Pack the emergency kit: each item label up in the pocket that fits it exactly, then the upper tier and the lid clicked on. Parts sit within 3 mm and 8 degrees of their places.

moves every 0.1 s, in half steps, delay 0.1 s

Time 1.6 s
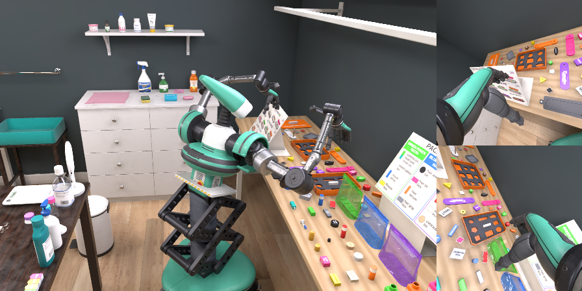C525 R637664610501600500572499570096t515488623i521606624m504606625r487607622l472604602e586681552 L579659713500600500429500430096t515512623i521394624m504394625r487393622l472396602e493632744

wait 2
Ri501500500r500489501l500498501
Ri502500500m501500500r500458494l502476507
Rm502500500r502436467l506446496
Rm502500500r503448447l507438468
Ri501500500r502475456l504461454
Rl502488462
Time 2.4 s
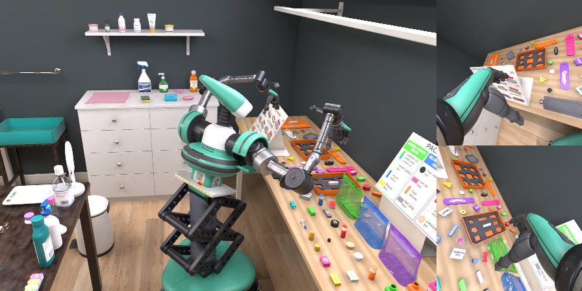C525 R637664610501600500572499570096t515488623i523606624m506606625r489543592l477551599e586681552 L579659713500600500429500430096t515512623i521394624m504394625r487393622l472396602e493632744

hold
Rr500501495l501500494
Rl500500498 L490502508
L474506521
L449514539500498500500
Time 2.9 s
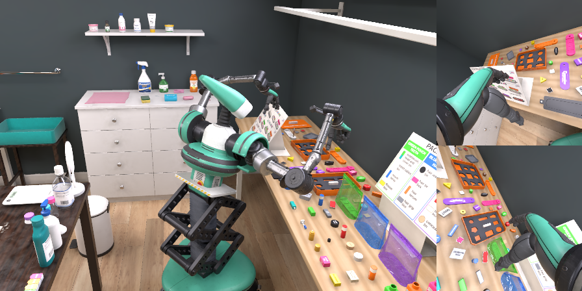C525 R637664610501600500572499570096t515488623i524605624m506606625r490540568l479539560e586681552 L578659714500600500429500430096t515512623i521394624m504394625r487393622l472396602e493632744

L427520556
L409526571500496500500e402534548
L399528579500496500500e388542545
R498498500 L394530583e384554538
L394530583500496502500e380562529
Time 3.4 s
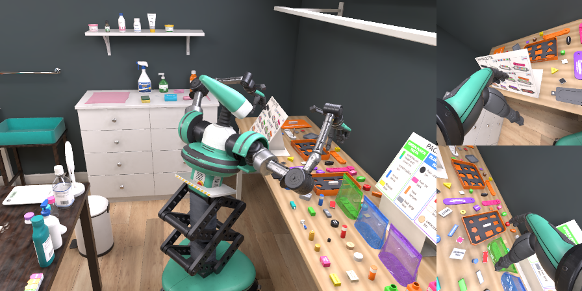C525 R637664610501600500572499570096t515488623i524605624m506606625r490540567l478539560e586681553 L560665728501600500430500428096t515512623i521394624m504394625r487393622l472396602e473640755

L394532583500496502500e381570517
L394530583501496502500e380574504
L392530583501496502500e381578490
L392530583500496502500e384580476
L394530583500496502500
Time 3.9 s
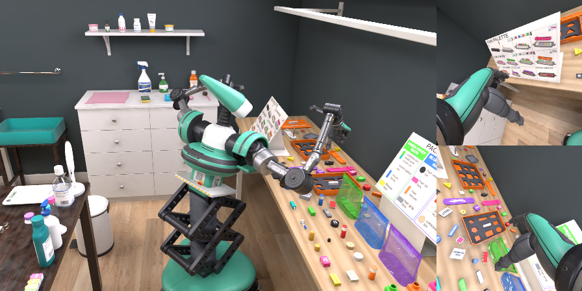C525 R637664610501600501572499570096t515488623i524605624m506606625r490540567l478539560e586681552 L532673749501600500433500426096t515512623i521394624m504394625r487393622l472396602e442658758

L394530583
L394532583502496500500
L394532583500496500500
L394530583500496500500e440564440
L394530582501496502500e454560444
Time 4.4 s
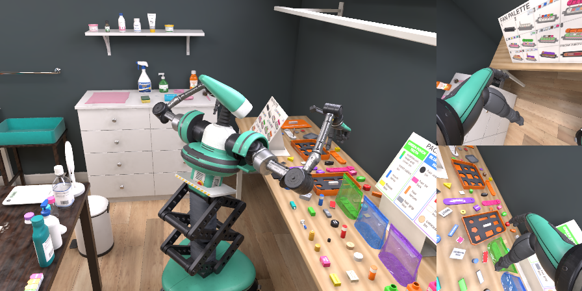C525 R637664610501600500572499570096t515488623i524605624m506606625r490540567l478539560e586680552 L508680768501600500435500424096t515512623i521394624m504394625r487393622l472396602e417678746

L401528577501496502500e464550452
L409524571502496500500e471536456
L422524559e481526467
L437520549e487520476
L454512536500498500500
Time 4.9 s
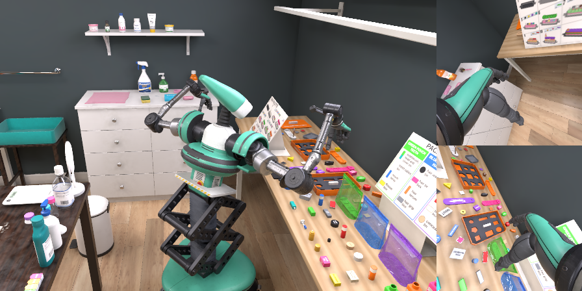C525 R637664610501600500572499570096t515488623i524605624m506606625r490540567l478539560e586681552 L481688788500600500437500422096t515512623i521394624m504394625r487393622l472396602e408690734

L467510525
L482502514
hold
hold
hold
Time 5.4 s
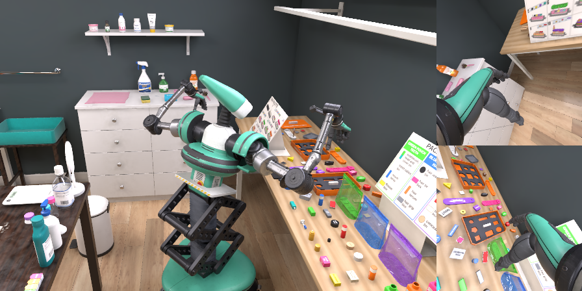C525 R637664610501600500572499570096t515488623i524605624m506606625r490540567l478539560e586681553 L474690794501600500438500422096t515512623i521394624m504394625r487393622l472396602e407691731

hold
R500500502
R499498504500498500500
R496498509502496500500
R494498515502494500500
R491498520502492500500e511502507
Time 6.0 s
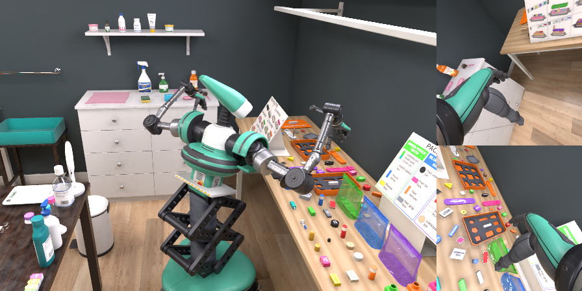C525 R637664611501600501571499571096t515488623i524605624m506606625r490540567l478539560e586681553 L474690794500600500438500422096t515512623i521394624m504394625r487393622l472396602e407691731

R490498524502490500500e516506510
R487496528504488499500e516506510
R484494533504486499500e516504510
R481492537502484499500e520498513
R478490540502482499500e521496515
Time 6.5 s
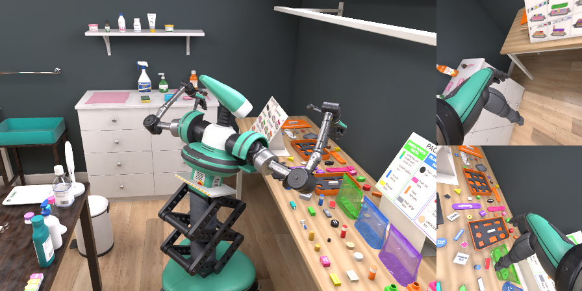C525 R634663617501600503564497577096t515488623i524605624m506606625r490540567l478539560e590682555 L474690794500600500438500422096t515512623i521394624m504394625r487393622l472396602e407691731

R475488543502480499500e523494516
R471486544500480498500e522492518
R465484545501480496500e524490520 Le502502500
R461482544499478496500
R459480544499478496500
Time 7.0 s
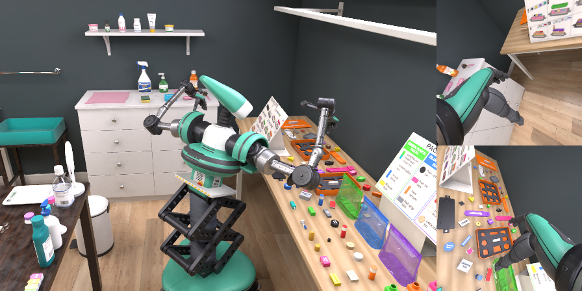C525 R627660628502600504550495586096t515488623i524605624m506606625r490540567l478539560e595680559 L474690794500600500438500422096t515512623i521394624m504394625r487393622l472396602e407692731

R455480541497478495500
R452480538496480493500
R449480533494480492500
R447480531492482492500e509466513
R447482524490484491500e509464514 Le498498500
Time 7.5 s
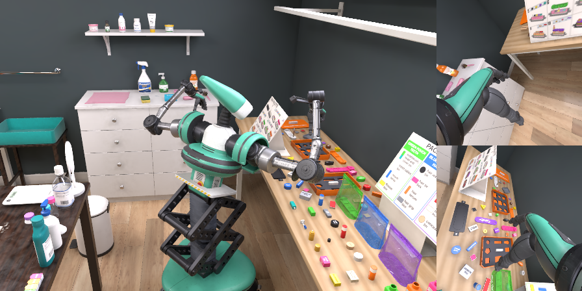C525 R616655638508600501533496594096t515488623i524605624m506606625r490540567l478539560e600674564 L474690794500600500438500422096t515512623i521394624m504394625r487393622l472396602e407692731

R446482518490486489500e503464513
R450490513488488491500e500468510
R451488507488490491500e476448490
R453490499488494491500e466450479
R451490490488496489500e459450476
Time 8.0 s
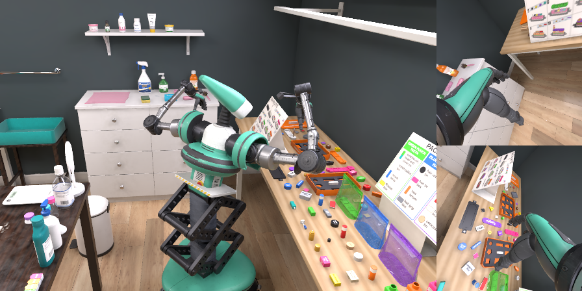C525 R604652643516598493521503598096t515488623i524605624m506606625r490540567l478539560e600665566 L474691794500600500438500422096t515512623i521394624m504394625r487393622l472396602e407692731

R448494484486500490500e457454475
R457496481489504493500e459464476
R468500480491506496500e460474476
R472502473493508496500e455480473
R473504469495510497500e451486472
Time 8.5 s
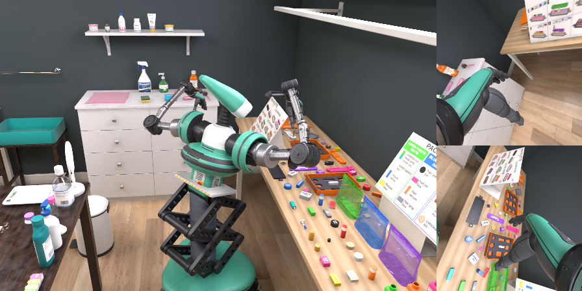C525 R593651639523596483522511597096t515488623i524605624m506606625r490540567l478539560e590655561 L474690794501600500438500422096t515512623i521394624m504394625r487393622l472396602e407692731

R475502467496512499500e450492469
R477504468498512501500e448498469
R479506466501512502500e448506469
R482508465503514505500e448512469
R482510463505514505500e449518471
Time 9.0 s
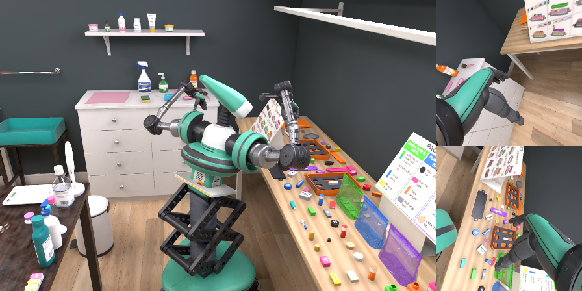C525 R587652631522595479532514594096t515488623i524605624m506606625r490540567l478539560e578654553 L474690794500600500438500422096t515512623i521394624m504394625r487393622l472396602e407692731

R484512465506512508500e453524472 L500500500
R483512467508510508500e455528475
R485510470508510508500e458530478
R486512472508510508500e461532480
R487512476510508509500e467534484
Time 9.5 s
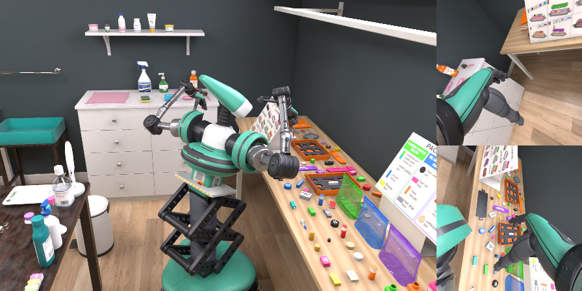C525 R583655622514598483541510591096t515488623i524605624m506606625r490540567l478539560e566661546 L474690794500600500438500422096t515512623i521394624m504394625r487393622l472396602e407691731

R487512478510508509500e471536485
R489512479510506509500e474536488
R490510483511504507500e478534491
R491510486511502507500
R491508487509502506500
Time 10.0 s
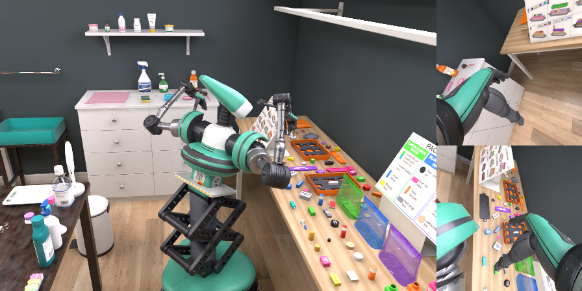C525 R579658617506600492545505589096t515488623i524605624m506606625r490540567l478539560e559670542 L474690794500600500438500422096t515512623i521394624m504394625r487393622l472396602e407692731

R492508490509502506500
R494506492507502506500
R495504495505502503500
R497502495503500503500
R499502498
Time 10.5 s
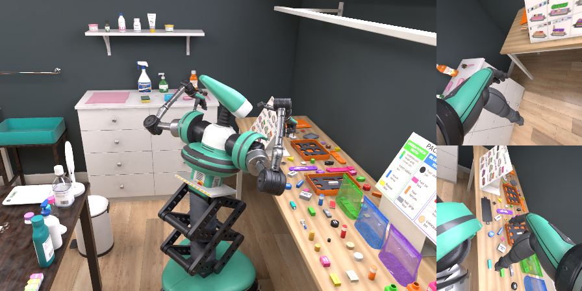C525 R577660615501600499547501588096t515488623i524605624m506606625r490540567l478539560e555676541 L474690794500600500438500422096t515512623i521394624m504394625r487393622l472396602e407692731

hold
hold
hold
R515506499499502498500t500505501i500492501m500495500
R531512499499504498500t500510501i500486501m500489500
R553522500497506497500t500511501i500486501m500488500
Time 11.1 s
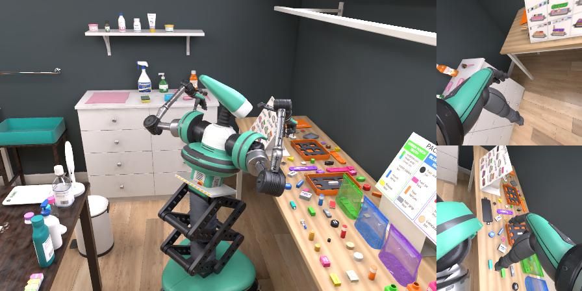C525 R578661615500600500547500588096t515489623i524604625m506605625r490540567l478539560e555677541 L474690794500600500438500422096t515512623i521394624m504394625r487393622l472396602e407692732

R572528501495508495500t500513500i500489500m500488500
R588534501492510492500t500512500i500489500m500488500
R597536501492512490500t500513500i500489500m500488500
R599538499492512490500t500514500i500489500m500488500
R599538499492512490500t500512500i500495500m500488500
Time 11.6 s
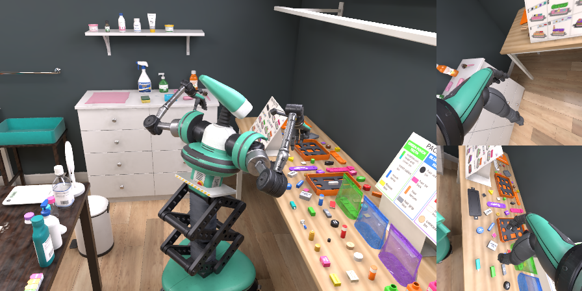C525 R597668615504600495553502585062t515508624i524583626m506586625r490540567l478539560e556676541 L474690794500600500438500422096t515512623i521394624m504394625r487393622l472396602e407692731

R601540500492512490500t500503500i500495500m500495500
R601540500492512490500t500502500m500496500
R601540500492512490500t500502500i500497500m500498500r500500499
R598540501492512490500t501517497i499491498m500491498r500500497l501500498
R599540499493512488500t500501500i500499500m500499500r500500499l501500500
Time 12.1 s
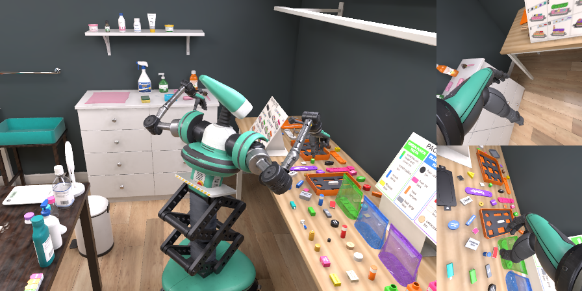C525 R622678614510599487562504579043t515517624i524575626m506575625r490540567l478539560e561672543 L474690794500600500438500422096t515512623i521394624m504394625r487393622l472396602e407692731

R599542499491512487500t500498500i500502500
R599542499491512487500r500500501l500500501
R598544501492512490500
R598544501492512490500
R599546499490512489500
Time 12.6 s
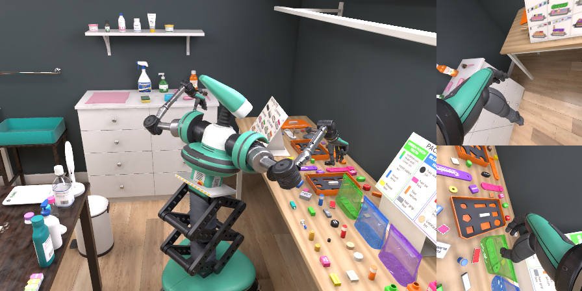C525 R647689614516596479570505571040t515519624i523574625m506574625r490540566l479539560e572668546 L474690794500600500438500422096t515512623i521394624m504394625r487393622l472396602e407692731

R597548499491512487500e554508525
R595550498493512488500e553514527
R595550498493512488500
R595552498490512489500
R595554498490512489500
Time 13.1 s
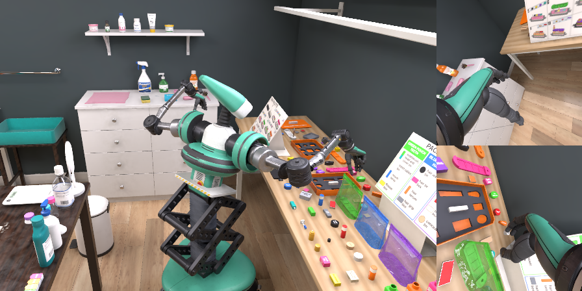C525 R672701614520593470577504564040t515519624i523575625m506574625r490540566l479539560e586670553 L474690794500600500438500422096t515512623i521394624m504394625r487393622l472396602e407692732

R593556500491512487500
R591556497491512487500
R589556497490512489500
R581552495492512490500
R573546497492510490500
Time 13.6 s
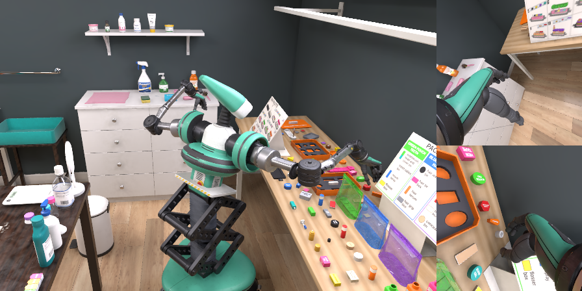C525 R695715613524589460584502555040t515519624i523575625m506574625r490540566l479539560e599677564 L474690794500600500438500422096t515512623i521394624m504394625r487393622l472396602e407692732

R559538496494508490500
R548532497496506493500
R533522498497504495500
R523514499
R511506498499502498500
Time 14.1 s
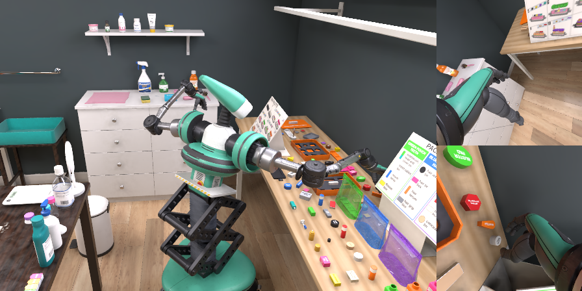C525 R709724612525585454587500549040t515519624i523575625m506574625r490540566l479539560e607683573 L474690794500600500438500422096t515512623i521394624m504394625r487393622l472396602e407692732

hold
R500498500
hold
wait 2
R501502496500506500500
R504504493500516500500
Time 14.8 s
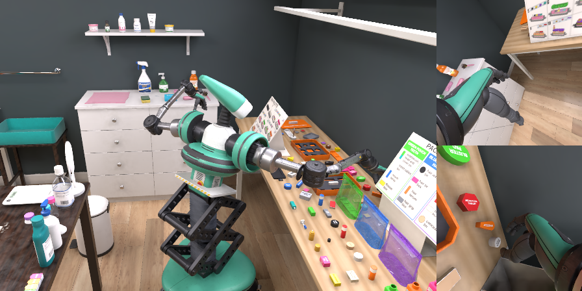C525 R711725612526585454588500548040t515519624i523575625m506574625r490540566l479539560e607684574 L474690794500600500438500422096t515512623i521394624m504394625r487393622l472396602e407692732

R507510489500526500500
R509514490500532500500
R507524489500528500500
R504534491498520500500
R501538494498512500500
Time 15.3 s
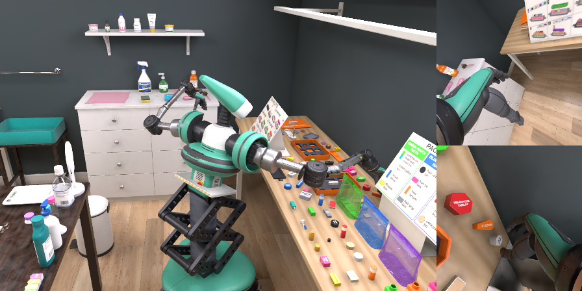C525 R712728609515585450596500529040t515519624i523575625m506574625r490540566l479539560e610687579 L474690794500600500438500422096t515512623i521394624m504394625r487393622l472396602e407692732

R500534498
R500524500
R500516500
R500508500
hold
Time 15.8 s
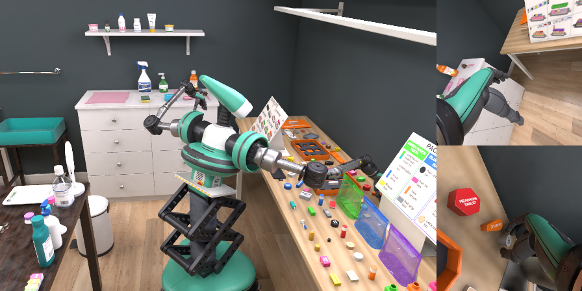C525 R712735608513585449597500524040t515519624i523575625m506574625r490540566l479539560e611689581 L474690794500600500438500422096t515512623i521394624m504394625r487393622l472396602e407692732

hold
Rt500503500i500497500m500497500
Rt500508500i500492500m500492500
Rt500512500i500488500m500488500
Rt500511500i500488500m500488500
Rt500510500i500490500m500495500
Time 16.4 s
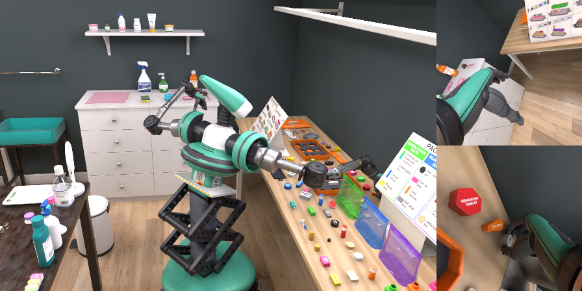C525 R712736608513585449597500524025t515527624i523567626m506565626r490540566l479539560e611689581 L474690794500600500438500422096t515512623i521394624m504394625r487393622l472396602e407692732

Rt500503499i500499499m500499499
Rt501509497i499498498m500497497r500500498l500500498
Rt502514495i499495497m500494496r500500497l501500497
R500498500i499494498m500494497
R497482503t502515496i499492498m500493498r500500497l501501497
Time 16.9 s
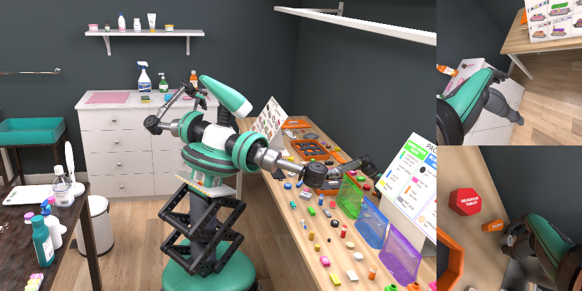C525 R712736608513585449597500524023t515528624i523566625m506564625r490540564l479539557e611689581 L474690794500600500438500422096t515512623i521394624m504394625r487393622l472396602e407692732

R496464509r500500497
R484442515502498500500t501509498i500494499m500495499l500500498
R469426519504494501500r500500497l500500498
R445422516510488502500l500500498
R423426510512482503500t500511497i499493498m500494497r500501497l500501498
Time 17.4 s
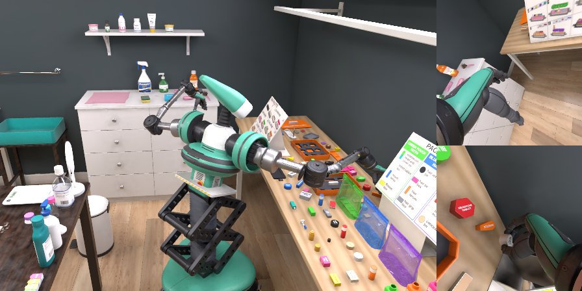C525 R708724612514586451596500527023t516527624i524566626m506564626r490540560l479540554e610686579 L474690794500600500438500422096t515512623i521394624m504394625r487393622l472396602e407692732

R416436507513480505500t501513497m500493497l500501498
R417444511513482507500t501515496i498492498r500501498
R419460528511480507500r500501498
R417472546509476504500l500501499
R417486564505474503500r500501499
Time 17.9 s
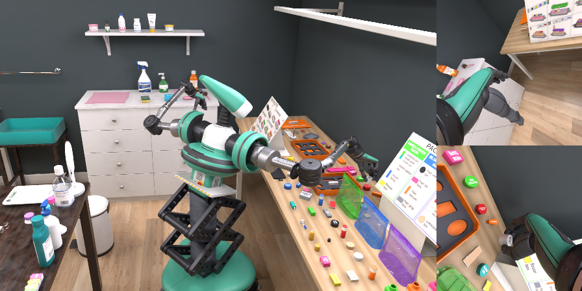C525 R689711615519590461591499541022t515527624i524565625m507564625r490541557l478541552e599676564 L474690794500600500438500422096t515512623i521394624m504394625r487393622l472396602e407692732

R420494577503474503500e490498489
R422504586504474501500e499506498
R426506587502474500500
R426508585500474500500
R428506588500474500500
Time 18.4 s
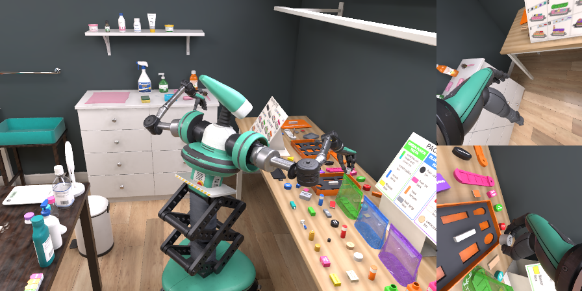C525 R668710636527591469578498563023t515527624i523565625m507564625r490542556l478542551e596675561 L474690794500600500438500422096t515512623i521394624m504394625r487393622l472396602e407692731

R428506588500472498500t501510498i500495499m499496499r499501499
R428508588500472498500
R428508586500474498500
R428508586499474498500m500495498
R428506588497474495500
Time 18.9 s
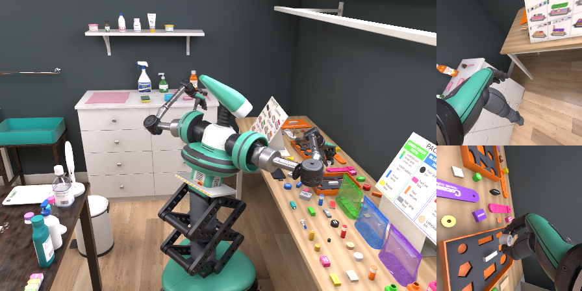C525 R651711657535591476563497578023t515527624i524566626m506564626r490543556l478542551e602678567 L474690794500600500438500422096t515512623i521394624m504394625r487393622l472396602e407692731

R428506588497474495500
R428508588499474498500e538526563
R428508586497474497500
R428506586497474495500
R428508586495474495500
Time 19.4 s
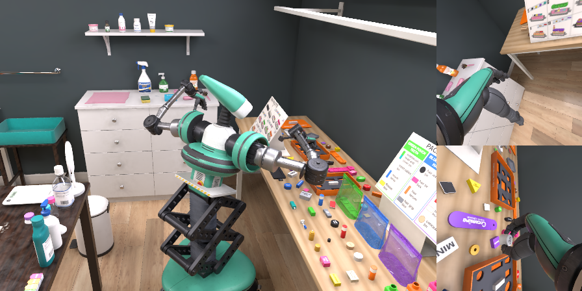C525 R632713681544588483542497591023t516527624i524566626m506564625r490543555l478542551e612685582 L474690794500600500438500422096t515512623i521394624m504394625r487393622l472396602e407692732

R430512584495476495500
R434514579496476493500
R443520567498480493500e509518574
R454526553497484495500e505514557
R472536532499490498500
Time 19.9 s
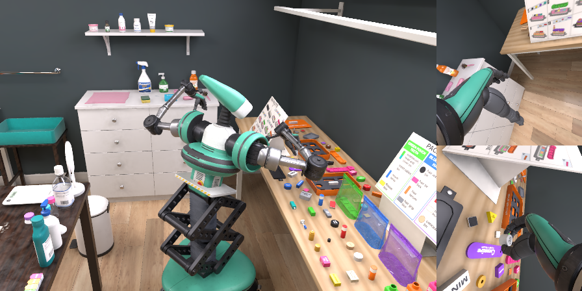C525 R616717701551585489523499597023t516527624i524566626m506564625r490543555l478542551e617693604 L474690794500600500438500422096t515512623i521394624m504394625r487393622l472396602e407692732

R486544515
R497538503
R500526500
hold
hold
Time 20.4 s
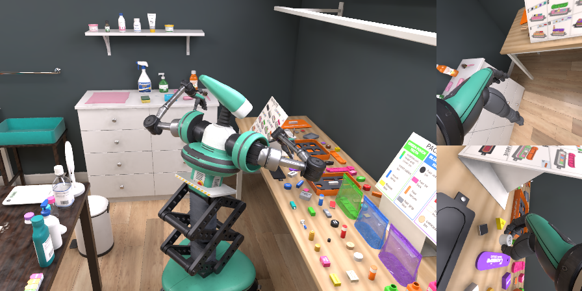C525 R613726704552585490520500598023t516527624i524566626m506564625r490543555l478542551e617696608 L474690794500600500438500422096t515512623i521394624m504394625r487393622l472396602e407692731

hold
Ri498494498
hold
R500504500
R500512500
R500522498500500502500
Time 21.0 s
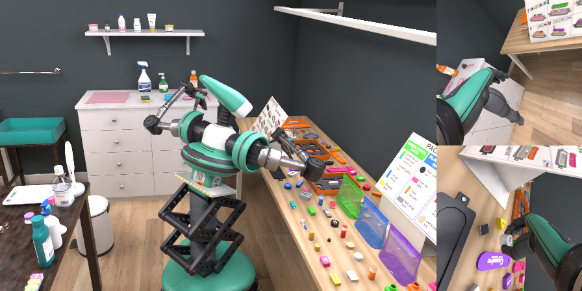C525 R613726704552585490520500598023t516527624i523566625m506564625r490543555l478542551e617697608 L474690794500600500438500422096t515512623i521394624m504394625r487393622l472396602e407692731

R500528498499500504500
R500530500499500504500
R500528500499500504500
R500526500
R502520500498500501500
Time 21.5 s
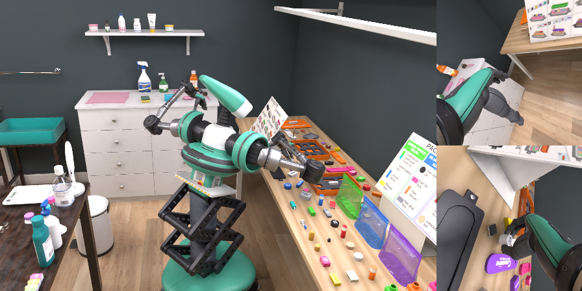C525 R613733704550586489520501598023t516527624i523566625m506564625r490543555l478542551e616699607 L474690794500600500438500422096t515512623i521394624m504394625r487393622l472396602e407692731

R500516500500500502500
R500510500500500502500
R500506498
Rt501512497i500494499m500496499
Rt502513497m500495499
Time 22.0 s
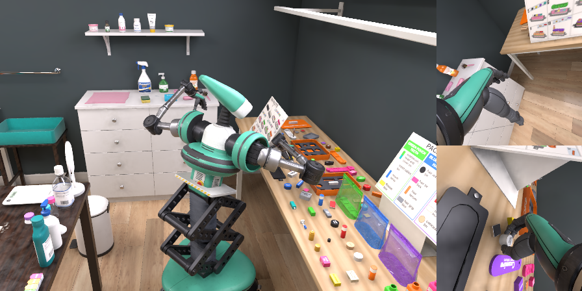C525 R613736704549586489520502598023t515527624i523565625m506564625r490543555l478542551e616700606 L474690794500600500438500422096t515512623i521394624m504394625r487393622l472396602e407692731

Rt502515496i500493498
Ri499492498m500494498
hold
hold
R498502500t501515496
hold
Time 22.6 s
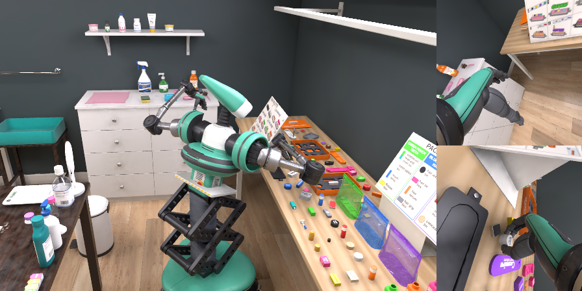C525 R613736704549586489520501598022t516527624i523565625m506564626r490543555l478542551e616700606 L474690794500600500438500422096t515512623i521394624m504394625r487393622l472396602e407692731

hold
R500502498
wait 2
Rt501508498i500496499m500497499
Rt500499500i499500500m500499500
Ri500501500m500501500
Rt500499500i500502500m500502500
Rt500499500i500503500m500503500
Rt500498500i500504500m500503500
Rt500492500i500511500m500510500r500499504l501498502
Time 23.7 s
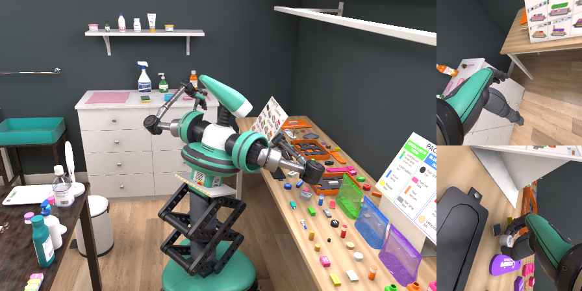C525 R613736704549587489520502598027t515524625i523566625m506566626r490543555l478542551e616700606 L474690794500600500438500422096t515512623i521394624m504394625r487393622l472396602e407692731

R500500500i501512501l500499502
Rt500495500i501512501r500498507l501498506
Ri501509500r500499504l500500504
Ri501507500r500500502l500499502
Rr500500502l500500502
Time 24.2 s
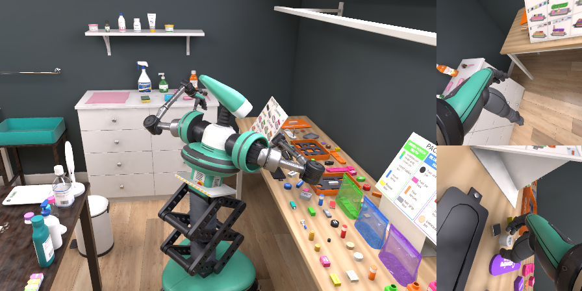C525 R613736704549587489520502598045t515517625i523578625m507576626r490541562l478540556e616700606 L474690794500600500438500422096t515512623i521394624m504394625r487393622l472396602e407692731

R498492501i501502500
R491476502i501501500
R491460504i501497500r500500502l501500502
R493450502i500495500e507478512
R500446500501502504500r500500502
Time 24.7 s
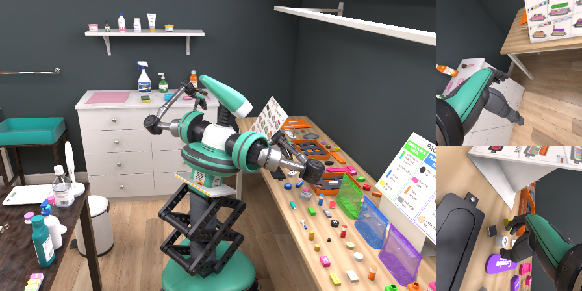C525 R612731704549587488520502598045t515517625i525579625m507576626r490541565l478540559e616699608 L474690794500600500438500422096t515512623i521394624m504394625r487393622l472396602e407692731

R502448499505504512500i499497500
R507458498510510525500
R511472496516516537500l500499500
R514486495516518545500
R513494497516518545500
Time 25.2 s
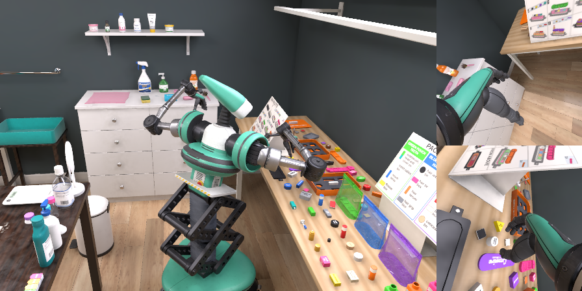C525 R612721704530595493527499596043t515517625i524575625m506576626r490541566l479539559e617695606 L474690794500600500438500422096t515512623i521394624m504394625r487393622l472396602e407692731

R511500496513516540500
R509504498511514533500
R506508499507510522500
R504514499504506511500
R500516498501502504500
